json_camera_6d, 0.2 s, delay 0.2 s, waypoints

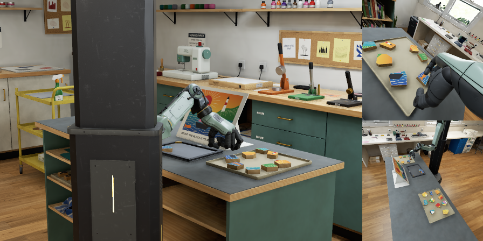R 175 118 2110, 8 93 35, 88 10 -46, 29, tips 22 23 129, 22 90 131, 8 52 90, -13 49 80. Base. Camera 599, 0 -98 -20
{"arm": {"position": [0.175, 0.118, 2.110], "rotation": [0.463, -0.345, 0.816, 0.883, 0.099, -0.459], "gripper": 0.029, "thumb": [0.022, 0.023, 0.129], "index": [0.022, 0.090, 0.131], "middle": [0.008, 0.052, 0.090], "ring": [-0.013, 0.049, 0.080]}, "base": [0.000, 0.000, 0.000]}

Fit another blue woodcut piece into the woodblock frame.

{"arm": {"position": [0.217, 0.156, 2.081], "rotation": [0.746, -0.319, 0.585, 0.649, 0.152, -0.745], "gripper": 0.028, "thumb": [0.022, 0.023, 0.129], "index": [0.022, 0.089, 0.131], "middle": [0.008, 0.052, 0.089], "ring": [-0.013, 0.049, 0.079]}, "base": [0.000, 0.000, 0.000]}
